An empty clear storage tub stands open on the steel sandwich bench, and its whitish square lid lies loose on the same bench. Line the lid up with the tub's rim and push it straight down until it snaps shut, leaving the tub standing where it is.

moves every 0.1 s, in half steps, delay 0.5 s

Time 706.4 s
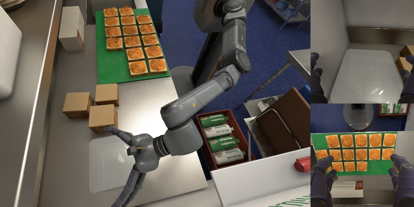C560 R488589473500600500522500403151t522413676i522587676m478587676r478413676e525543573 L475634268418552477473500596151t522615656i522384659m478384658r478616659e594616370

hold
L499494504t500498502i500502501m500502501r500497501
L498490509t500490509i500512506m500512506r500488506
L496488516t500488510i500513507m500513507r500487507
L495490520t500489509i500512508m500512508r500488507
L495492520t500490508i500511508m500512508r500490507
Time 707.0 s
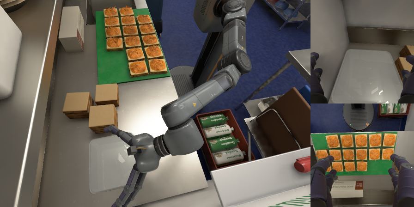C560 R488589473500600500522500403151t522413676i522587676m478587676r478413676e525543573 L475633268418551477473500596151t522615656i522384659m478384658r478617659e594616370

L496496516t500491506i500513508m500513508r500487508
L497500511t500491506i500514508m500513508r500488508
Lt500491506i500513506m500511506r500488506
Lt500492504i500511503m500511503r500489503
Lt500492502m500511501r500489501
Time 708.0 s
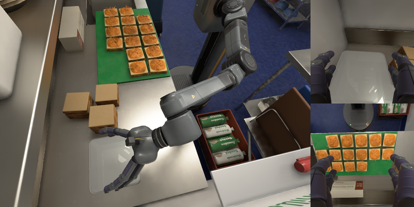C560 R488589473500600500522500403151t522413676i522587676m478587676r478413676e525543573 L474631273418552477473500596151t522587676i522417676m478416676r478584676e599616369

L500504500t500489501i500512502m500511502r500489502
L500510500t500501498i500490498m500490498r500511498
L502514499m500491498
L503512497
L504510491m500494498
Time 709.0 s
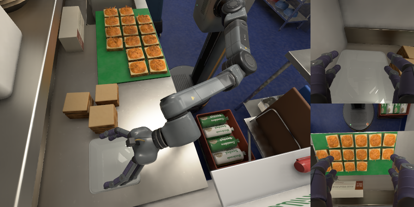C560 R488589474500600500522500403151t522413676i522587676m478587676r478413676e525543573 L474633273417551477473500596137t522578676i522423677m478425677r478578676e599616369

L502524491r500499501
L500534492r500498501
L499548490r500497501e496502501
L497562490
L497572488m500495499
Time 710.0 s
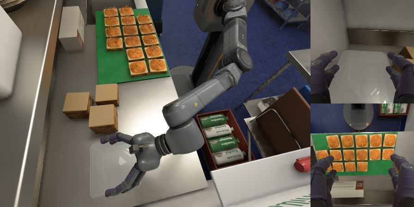C560 R489589475500600499522499403151t522413676i522587676m478587676r478413676e525543573 L475633269416548476473500596138t522579676i522422676m478421676r478580675e595616370

hold
Lr500495501
L494584485r500495501
L495574487
L497562488r500495502
L497546490
L500530494
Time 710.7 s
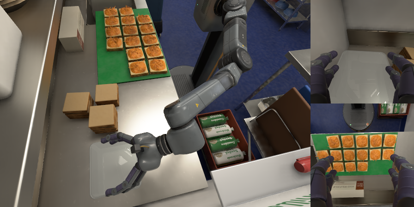C560 R489589476500600499523499403151t522413676i522587676m478587676r478413676e525543573 L476633269415547476473500596138t522579676i522422676m478421676r478580676e594617370

L501516496m500497500
L501502498
L506486500m500498500r500496501
L514466507t500505500i500495500m500495500r500502501
L539446521t500509498i500486497m500490497r500515497
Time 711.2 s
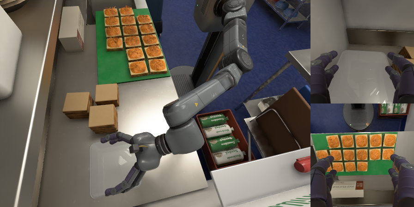C560 R488589474500600500522500403151t522413676i522587676m478587676r478413676e525543573 L475633269416549477474500596138t522579676i522422676m478420676r478579676e596616369

L561440538t500518494i500479492m500483492r500524491
L576450546t500522488i500475486m500478487r500528485
L577466550t500526483i500475485m500476486r500527484
L579478550t500515488
L583486551t500510492e611438529
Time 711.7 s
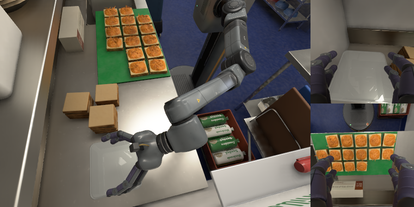C560 R488589473500600500523500403151t522413676i522587676m478587676r478413676e525543573 L480626271418552476473500596149t522584676i522416676m478413675r478581677e603614368

L571492544t500503497m500497498
L549496529t500502498
L524502514
L507504504
hold
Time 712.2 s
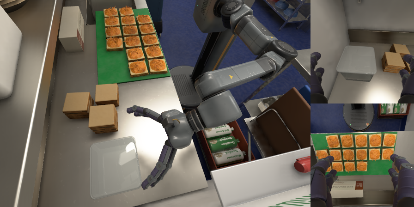C560 R488589473500600500522500403151t522413676i522587676m478587676r478413676e525543573 L501617284418551476472501596151t522613658i522385659m478385660r478615659e636598372

L500500500
hold
hold
hold
L500500500
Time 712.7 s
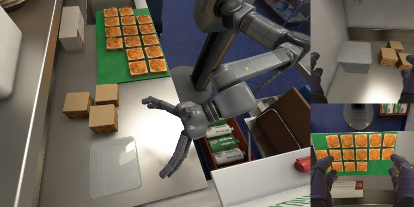C560 R488589473500600500523500403151t522413676i522587676m478587676r478413676e525543573 L508617288418551477473500596151t522615656i522385659m478384659r478615659e643594375

L501498502
L501498502
hold
hold
hold
hold
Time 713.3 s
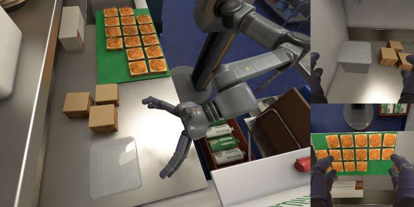C560 R488589473500600500523500403151t522413676i522587676m478587676r478413676e525543573 L508616288418552477473500596151t522615656i522385659m478384659r478615659e643594375

hold
hold
hold
hold
hold
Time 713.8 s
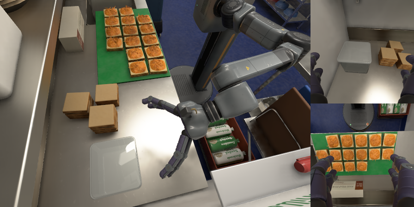C560 R488589473500600500522500403151t522413676i522587676m478587676r478413676e525543573 L508616289417552477473500596151t522615656i522385659m478384659r478615659e643594375

hold
hold
hold
hold
hold
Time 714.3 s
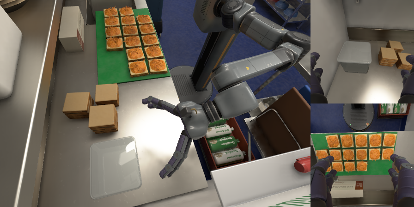C560 R488589473500600500522500403151t522413676i522587676m478587676r478413676e525543573 L508616289417551477473500596151t522615656i522385659m478384659r478615659e643594375

done
